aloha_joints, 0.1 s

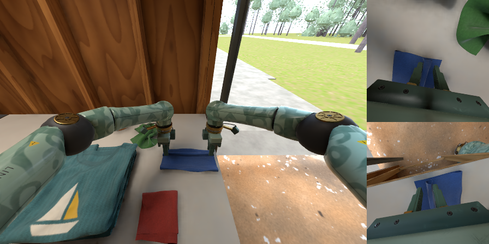R joints 101 16 -109 61 129 -90 -20, 603 -128 854, -5 1 -100, -100 0 5, 27. L joints 100 7 -110 51 132 -91 -21, 609 80 849, -6 0 -100, 100 0 -6, 28. Torso joints 268. Base. Head 0 36. Camera 183 0 1319, 81 0 -58, 0 -100 0
[1.741, 0.114, -1.925, 0.896, 2.303, -1.587, -0.359, 0.25, 1.760, 0.279, -1.901, 1.070, 2.246, -1.575, -0.350, 0.25, 0.268, 0.000, 0.000, 0.000, -0.001, 0.620]

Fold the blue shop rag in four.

[1.754, 0.129, -1.931, 0.937, 2.221, -1.514, -0.351, 0.25, 1.771, 0.295, -1.900, 1.108, 2.164, -1.509, -0.341, 0.25, 0.268, 0.000, 0.000, 0.000, -0.001, 0.620]
